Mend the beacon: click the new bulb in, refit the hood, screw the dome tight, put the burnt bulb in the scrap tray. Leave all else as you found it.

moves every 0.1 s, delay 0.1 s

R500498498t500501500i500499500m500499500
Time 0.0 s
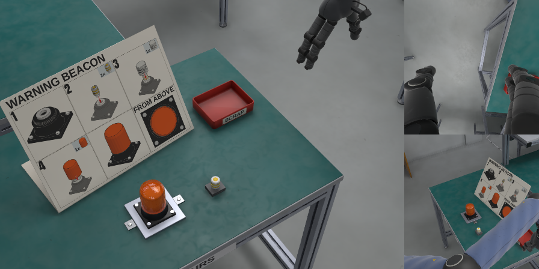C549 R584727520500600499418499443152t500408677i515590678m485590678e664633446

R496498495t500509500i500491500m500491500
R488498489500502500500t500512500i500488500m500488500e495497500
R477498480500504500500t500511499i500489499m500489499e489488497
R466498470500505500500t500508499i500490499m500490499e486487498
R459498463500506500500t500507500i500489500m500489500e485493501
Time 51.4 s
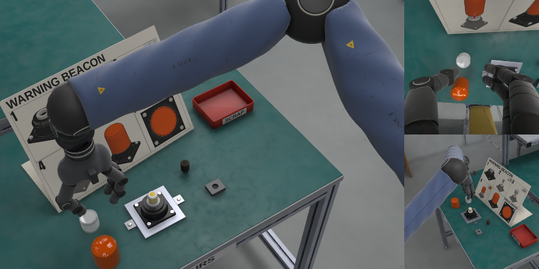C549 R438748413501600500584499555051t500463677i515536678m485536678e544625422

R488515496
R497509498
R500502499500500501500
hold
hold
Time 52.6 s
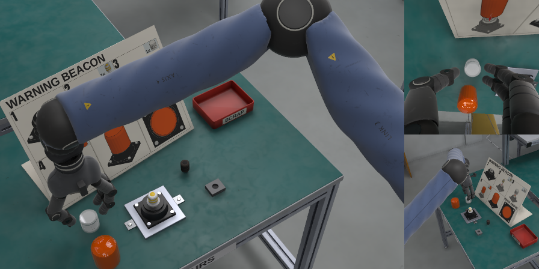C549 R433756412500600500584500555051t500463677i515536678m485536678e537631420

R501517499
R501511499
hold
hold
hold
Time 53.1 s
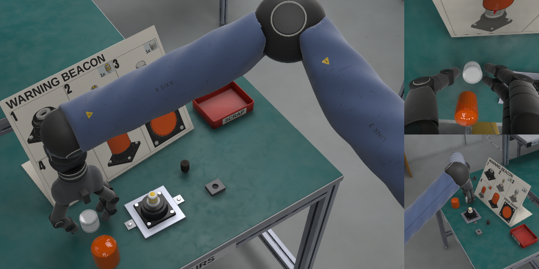C549 R433763412500600500584500555051t500463677i515536678m485536678e536635422

Rt500505500i500496501m500496501
hold
Rt500505500i500496500m500495500
Rt500505500i500495500m500494500
Rt500505500i500494500m500494500
Rt500505500m500495500
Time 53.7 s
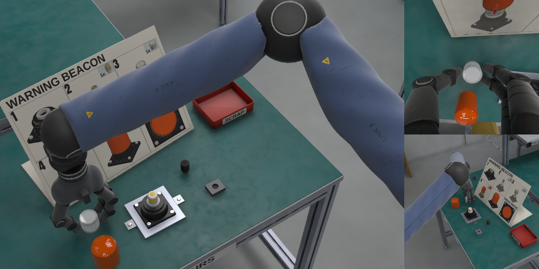C549 R433763412500600500584500555040t500469677i515532678m485531678e536635422

Rt500505500i500495500m500494500
Rt500502499i500499499m500498499
Rt500512496i500491497m500491497
Rt500523491i500483494m500482494
Rt500530487i500477492m500476491
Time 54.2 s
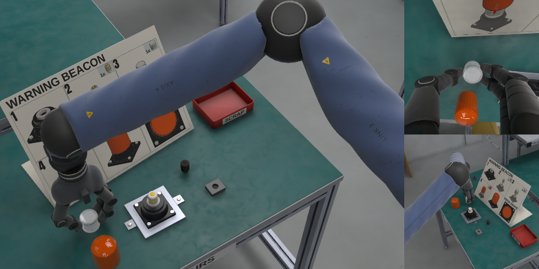C549 R433763412500600500584500555032t500473676i515527678m485526678e536635422

hold
R500495499i500477492m500476491
R501487499
R504475500
R510463501
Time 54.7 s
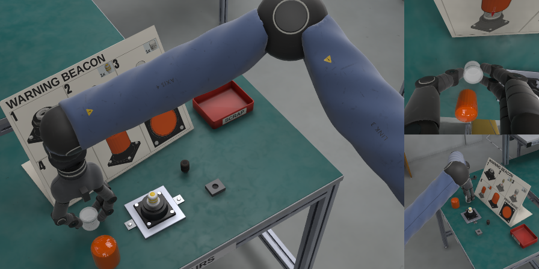C549 R434758413500600500584500555030t500474676i515527678m485526678e538632421

R521460504
R534464506
R544471509
R548475511e544479514
R548477511
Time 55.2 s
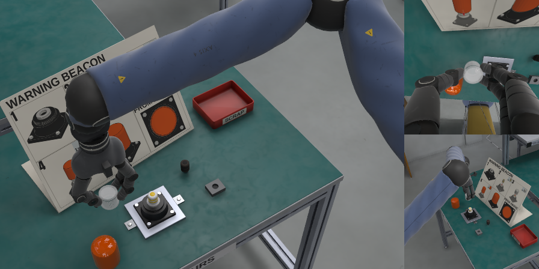C549 R451741417499600500584501555030t500474676i515527678m485526678e557619427

R547478510
R541485508
R530495505
R517512502
R507528501
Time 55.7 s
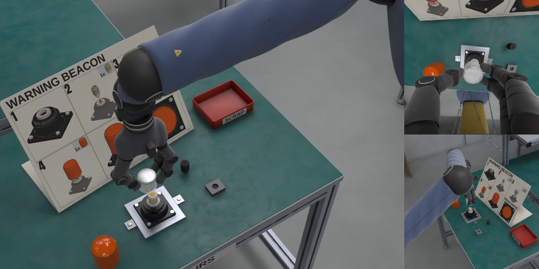C549 R469736421499600500584501555030t500474676i515527678m485526678e573614432

R501534500
R500528499500500499500
R500516498e494509504
R501506498e498503501
hold
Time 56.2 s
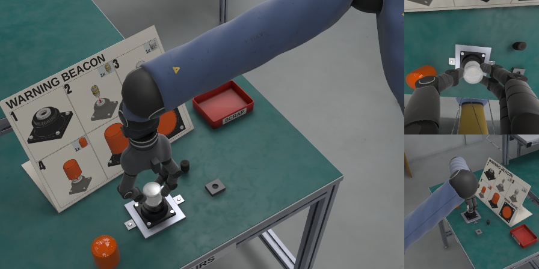C549 R470749421500600500584500555030t500474676i515527678m485526678e571621436

hold
hold
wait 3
R499500498
R498502497
R499503497
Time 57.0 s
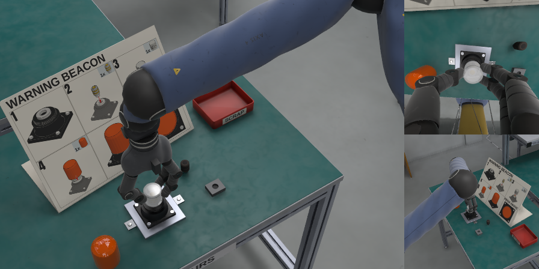C549 R470750421500600500584500555030t500474676i515527678m485526678e571621435

R500503498
R500503499
R500505499
R500505499
hold
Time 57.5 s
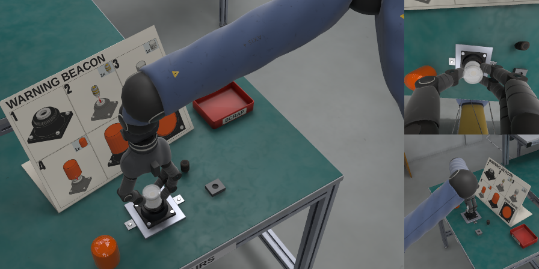C549 R470751420500600500584500555030t500474676i515526677m485526677e570622436

hold
R500500500
R500496499
R500494499
R501493499
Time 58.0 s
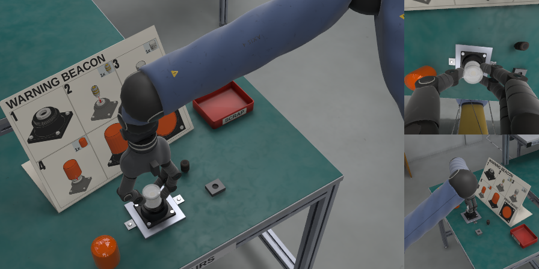C549 R470750421501600500584500555030t500474676i515527677m485526678e570621435

hold
hold
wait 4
R500500498
R500502498
R499504499
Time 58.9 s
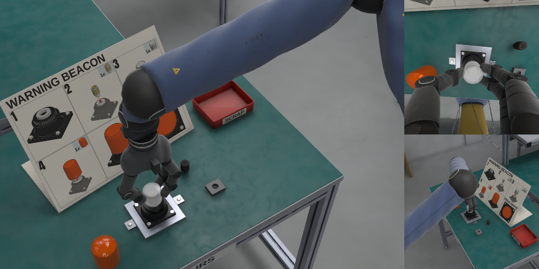C549 R470749421500600500584500555030t500474676i515527677m485526678e571621435

R499504499
R500505499
R500505499
R500505499
hold
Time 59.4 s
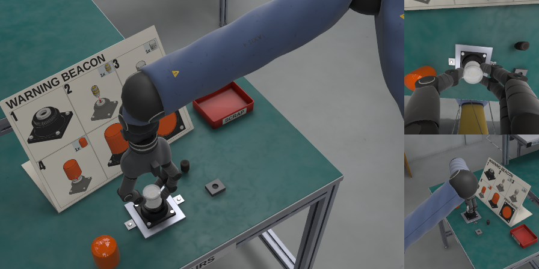C549 R470751421500600500584500555030t500474676i515527677m485526678e570622436

hold
R500500499t500521492i500483495m500482494
R500499499t500507498i500494499m500494499
Rt500499500i500501500m500501500
R500497499t500498500i500502500m500502500
R500490499t500497500i500503500m500503500
R499481498t500497500i500504500m500504500
R496471494t500487500i500513500m500513500
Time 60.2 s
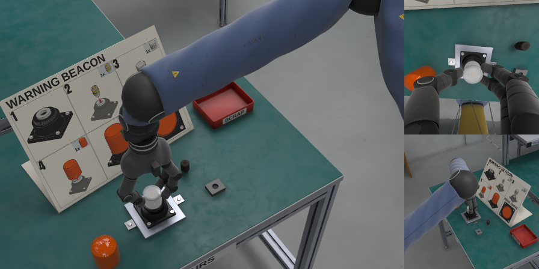C549 R470751421500600500584500555036t500471676i515529678m485528678e571622436

R492469488t500485500i500514500m500515500
R482480476e484491486
R472495465t500494500e469499484
R464504457m500502500e460505482
R463507455e459508481
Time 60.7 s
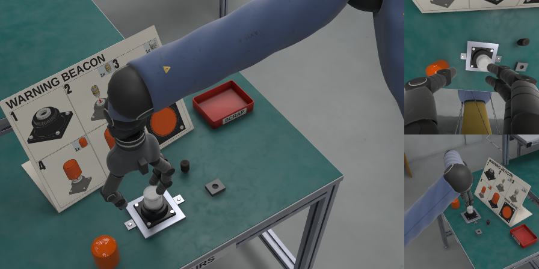C549 R463740412500600500584500555065t500456676i515543678m485544678e565616429

R466507456e461509481
R469506459
R479509472
R488512484500500501500
R496509494
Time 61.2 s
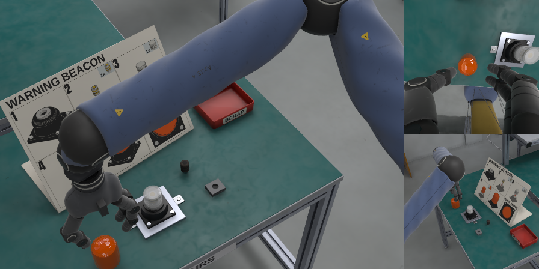C549 R447745392501600500584499555067t500455676i515544678m485544678e546620419

hold
hold
hold
hold
hold
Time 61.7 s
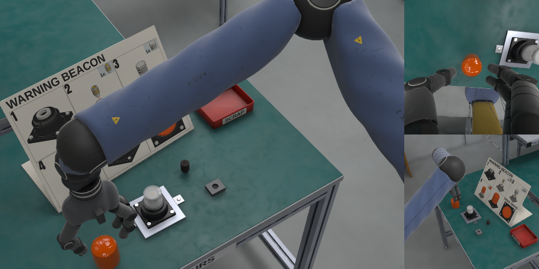C549 R446747390500600500584500555067t500455676i515544678m485544678e545622420

hold
R500506499
R500513499
R500521499
R500525499
R500522498
R500513498
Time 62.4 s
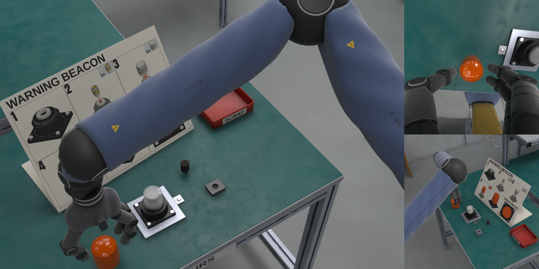C549 R446757391500600500584500555067t500455676i515544678m485544678e542628422

R500505498
R500501499
hold
hold
Rt500504500i500496500m500496500
Rt500505500i500495500m500495500
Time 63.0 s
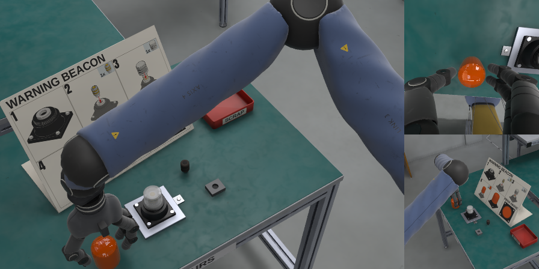C549 R446759390500600500584500555066t500455676i515544678m485544678e542629422

Rt500505500m500495500
Rt500505500i500495500m500495500
Rt500505500i500495500m500495500
Rt500505500m500495500
Rt500500501i500495500m500495500
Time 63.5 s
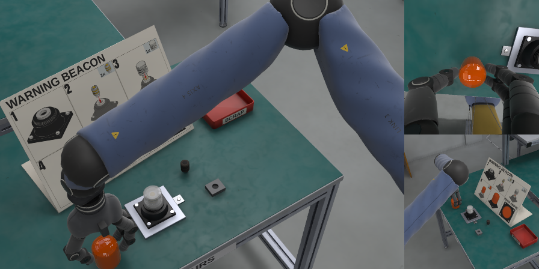C549 R446759390500600500584500555052t500462677i515537678m485537678e542629422

Rt500505499i500497499
Rt500517495i500488497m500488497
Rt500529491i500481495m500481495
R500498499t500531489i500477494m500477493
R500491499i500476494m500476493
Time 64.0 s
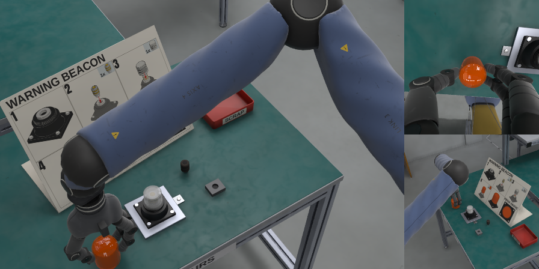C549 R446759390500600500584500555048t500465676i515536678m485535678e542629422

R500482500500499500500
R503470503500496500500
R507462508500493500500e517475494
R515461517500490500500
R522465526500488500500
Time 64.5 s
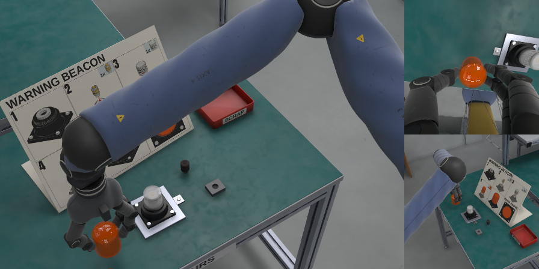C549 R448746393500600500580500560047t500465676i515535678m485535678e546622421

R527471533500487499500
R529474536500487499500
R530476536500487499500
R530476535500488499500
R526480530500488499500
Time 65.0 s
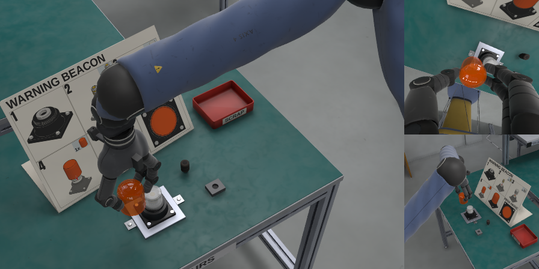C549 R462732411500600500563500577047t500465676i515535678m485535678e565610424

R521487525500489500500
R514502516501492500500e511498503
R507515508501495499500e500504504
R502521502
R500518500
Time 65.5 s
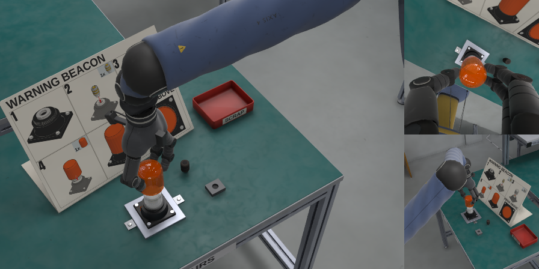C549 R470733421500600500551500586047t500465676i515535678m485535678e575607426

R500510499
hold
R500498498
hold
hold
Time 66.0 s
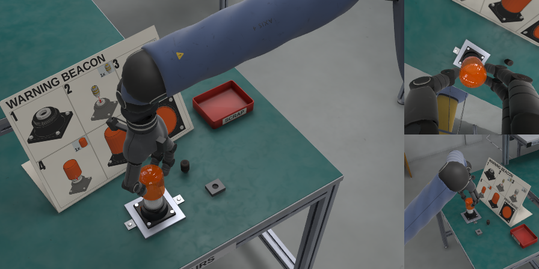C549 R470737421500600500551500586047t500465676i515535678m485535678e574609428

hold
R500499499
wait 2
R499502497
R499506496
R499511497500499500500
R500514499
R500516499
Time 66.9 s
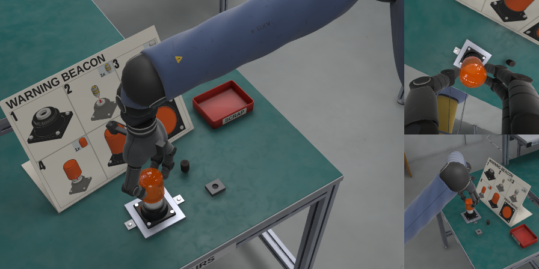C549 R470739421500600500551500586047t500465676i515535678m485535678e573611429

R500515498
R500512498
R500508499
R500506499
R500505499
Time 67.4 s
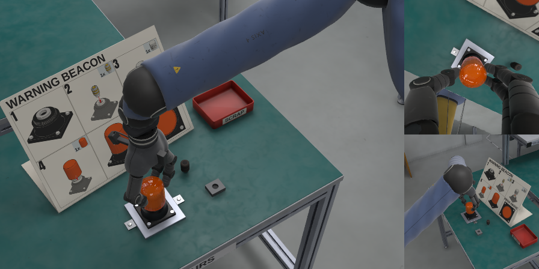C549 R470747421500600500551500586047t500465676i515535678m485535678e571616432

hold
R499500499
R499500499
hold
R499500499500502501500
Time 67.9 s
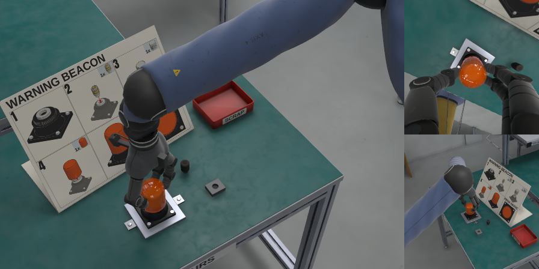C549 R470748421500600500551500586047t500465676i515535678m485534678e570616432

R499500499500511501500
R499500499500522500500e500508506
R499500499500535500500
R499500499500545501500
R500500499500551501500e503519515
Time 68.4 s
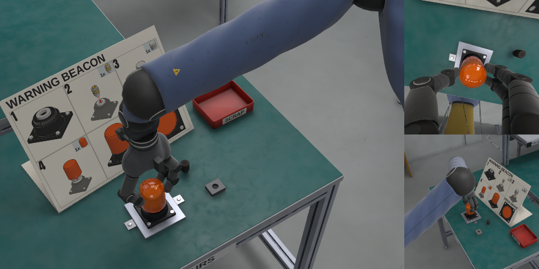C549 R470748421500600500579499562047t500465676i515535678m485535678e571618433

R500500499499552501500
R500500498500551500500
R500500498500551500500e501518512
R500500497500551501500
R501500497500551501500
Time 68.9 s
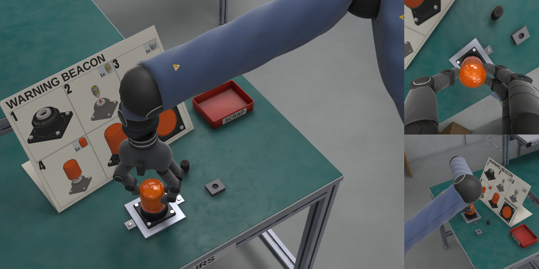C549 R470748421500600500597500474047t500465676i515535678m485534678e572627440

R501500497500551501500e501517510
R500500497500551501500
R500499496500551501500
R500499496500551500500e499516508
R499500496500551500500e498515507
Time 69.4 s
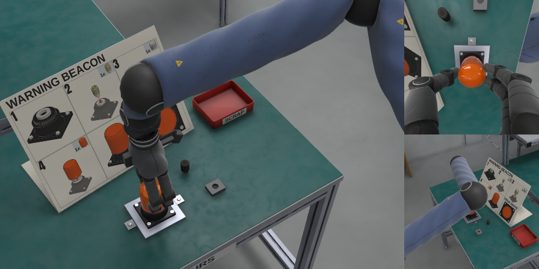C549 R470749421500600500539500408047t500463676i515534678m485533678e573635445

R499499496501551500500e499515507
R499499496501551501500e499516507
R499499496500551501500e499515507
R499499496500550500500e498514506
R499499496500549500500e497513505
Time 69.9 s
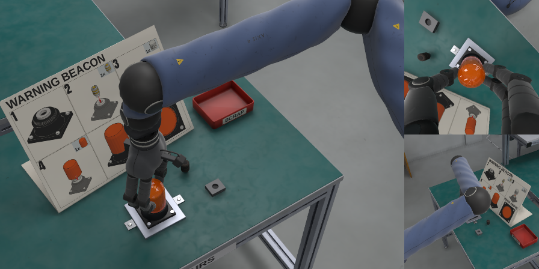C549 R470749421500600500450500413047t500463676i515533677m485532678e573641448

R499499496500548500500e498500499
R499499496500548500500e500496498
R499499496501549500500e498502500
R499499496500543500500e498498498
R499499496500533500500e499485493
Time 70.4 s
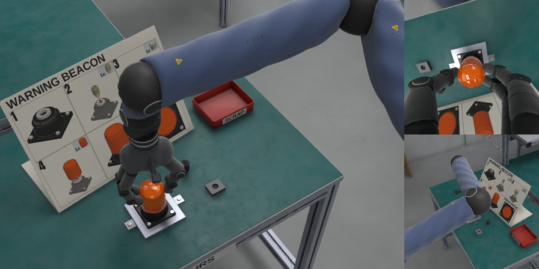C549 R470749421500600500402500482047t500463676i515533677m485532678e573642448

R499499496500519500500e498485492
R499499496500508500500
hold
hold
R499498497t500527492i500482495m500482495e498496497
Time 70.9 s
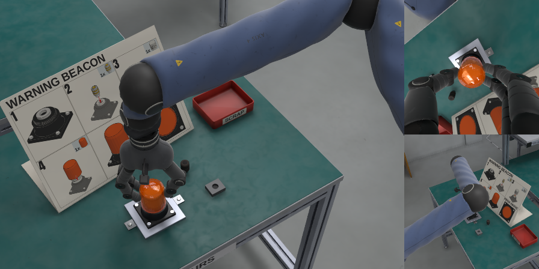C549 R471749421500600500400500506047t500463676i515533677m485532678e573637446

Rt500512497i500492498m500492498e499492496
R499498497t500499500i500501500m500501500
R499498498500498500500t500498500i500502500m500502500
R499498498500489500500t500498500i500503500m500503500e499490494
R500498498500478500500t500497500i500504500m500504500
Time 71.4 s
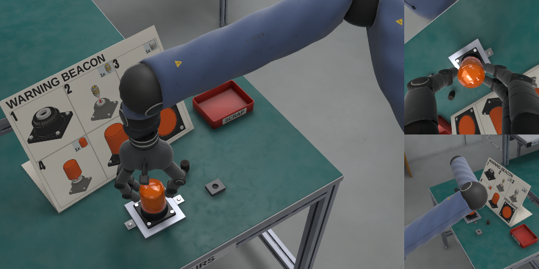C549 R470749421500600500400500504053t500460676i515535678m485534678e573635445

R500498498500464500500t500494500i500507500m500509500e499487492
R500499499500455500500t500494500i500507500
R499499499500452500500t500498500m500505500e498487491
R500499499500454500500e499493495
R500498499500454500500
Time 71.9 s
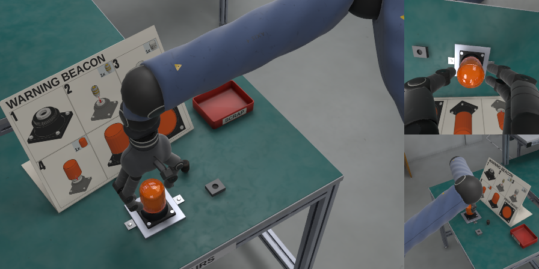C549 R470749421500600500427500432066t500454676i515543678m485543678e572626440

R500499499500452500500t500501500
R500499499500451500500
R500499499500450500500e497488491
R500498499500449500500
R500498499501448500500e496485487
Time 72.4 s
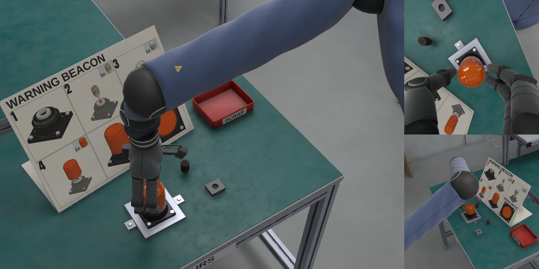C549 R470749421500600500498500400065t500455676i515543678m485543678e572622437

R500499499501447500500
R500499499500447500500e495485486
R500499499500447500500
R500498499500447500500
R500498499500447500500e494486485
